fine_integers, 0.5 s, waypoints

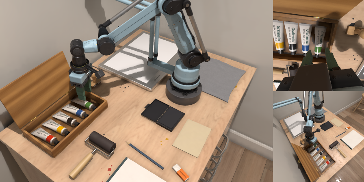R 308 -298 84, 2 -1 -100, -96 -29 -1, 41. Camera 779 277 765, -60 -41 -69, -56 83 0
30829,-29807,8376,25258,-18671,303,4133

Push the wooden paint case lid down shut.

29694,-35927,18779,29687,-10312,914,4133
